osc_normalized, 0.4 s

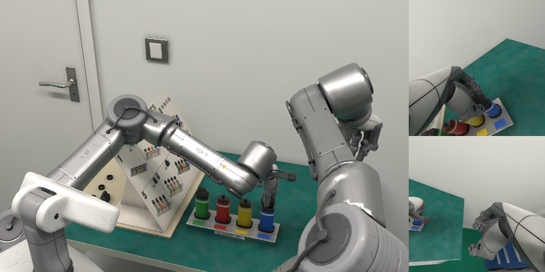R 624 -250 411, 0 0 -100, 100 0 0, 39, tips 14 23 134, 25 78 135, 6 78 135, -11 43 72. L 708 -1 130, 4 -1 -100, -89 -45 -3, 21, tips 15 -31 134, 26 -67 136, 7 -68 135, -11 -47 60. Base. Camera -204 -595 959, 64 59 -50, 68 -73 0

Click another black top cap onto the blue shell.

[0.000, 0.000, 0.000, 0.000, 0.000, 0.000, 0.25, 0.000, 0.000, 0.000, 0.000, 0.000, 0.000, 0.000, 0.000, 0.000, 0.000, 0.000, 0.000, 0.001, -0.002, -0.103, 0.000, 0.000, 0.000, 0.88, 0.000, 0.000, 0.000, -0.003, 0.008, -0.004, 0.000, 0.000, 0.000, 0.000, 0.000, 0.000, 0.000, 0.000, 0.000]
